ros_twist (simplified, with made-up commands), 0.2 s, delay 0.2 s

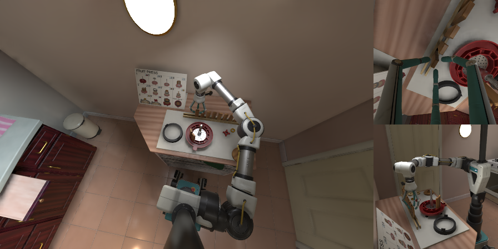R 632 82 128, 0 1 -100, -99 -11 0, 36, tips 0 -24 199, 21 12 200, -21 12 199. Base. Camera 104 14 946, 43 13 -90, 28 -96 0

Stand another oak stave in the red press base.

twist: {linear: {x: -0.001, y: -0.001, z: -0.003}, angular: {x: 0.00, y: 0.00, z: 0.00}}
gripper: {position: 0.013}
thumb: {thumb_x: 0.000, thumb_y: 0.011, thumb_z: -0.005}
index: {index_x: -0.016, index_y: -0.010, index_z: -0.010}
middle: {middle_x: 0.020, middle_y: -0.010, middle_z: -0.010}
cmd_vel: {linear: {x: 0.000, y: 0.000}, angular: {z: 0.00}}
